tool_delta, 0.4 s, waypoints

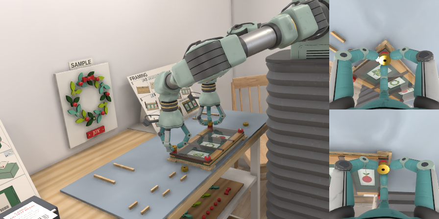R 158 438 1199, 0 100 0, 89 0 46, 28, tips 0 -22 132, 19 11 132, -19 11 132. L -10 438 973, 0 100 0, -67 0 75, 29, tips 0 23 133, 19 -11 132, -19 -11 133. Base. Camera 492, -3 28 96, 100 9 0

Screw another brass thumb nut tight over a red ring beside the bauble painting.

R500499500500500384500t500501499i500501500m501500499 L500500500500500384499t500500499i500500500m500500500 B500500500
